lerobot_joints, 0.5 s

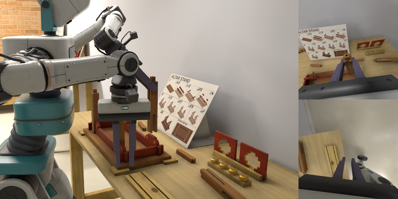R joints 74 96 -69 125 -85 94 -61, 309 -420 157, 0 0 -100, -100 0 0, 25. L joints 123 -6 -99 103 -98 97 -56, 440 -41 282, 67 22 -71, 31 -95 0, 30. Torso joints 339. Base. Camera 260 -1156 494, 15 96 -22, 99 -15 1
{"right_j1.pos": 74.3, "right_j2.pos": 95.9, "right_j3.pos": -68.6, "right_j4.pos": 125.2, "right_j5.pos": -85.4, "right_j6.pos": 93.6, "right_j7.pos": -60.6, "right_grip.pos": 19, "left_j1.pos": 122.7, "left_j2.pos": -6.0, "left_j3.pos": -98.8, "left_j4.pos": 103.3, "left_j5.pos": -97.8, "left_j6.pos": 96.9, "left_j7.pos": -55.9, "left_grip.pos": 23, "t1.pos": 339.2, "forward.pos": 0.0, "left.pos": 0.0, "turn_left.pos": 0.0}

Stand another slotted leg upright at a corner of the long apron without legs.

{"right_j1.pos": 74.3, "right_j2.pos": 96.0, "right_j3.pos": -68.6, "right_j4.pos": 125.1, "right_j5.pos": -85.3, "right_j6.pos": 93.6, "right_j7.pos": -60.6, "right_grip.pos": 19, "left_j1.pos": 121.6, "left_j2.pos": -6.1, "left_j3.pos": -100.2, "left_j4.pos": 104.0, "left_j5.pos": -99.0, "left_j6.pos": 96.1, "left_j7.pos": -54.9, "left_grip.pos": 0, "t1.pos": 339.2, "forward.pos": 0.0, "left.pos": 0.0, "turn_left.pos": 0.0}
